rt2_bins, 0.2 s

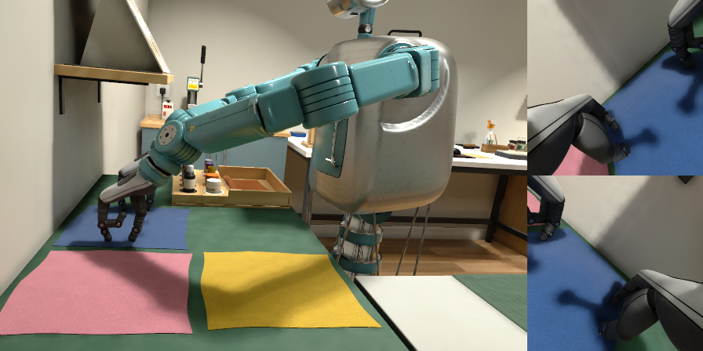R 632 40 815, 0 4 -100, 100 -5 0, 21, tips 15 20 125, 15 70 126, 7 43 74. L 644 229 816, 0 -4 -100, -100 5 -1, 16, tips 15 -25 125, 15 -70 126, 6 -43 74. Base. Camera 567 1006 1131, -24 -94 -22, -97 23 9

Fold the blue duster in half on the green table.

0 128 128 128 128 128 128 207 128 127 128 128 125 128 128 128 128 128 128 127 128 128 128 235 128 126 128 129 131 128 128 128 128 128 128 128
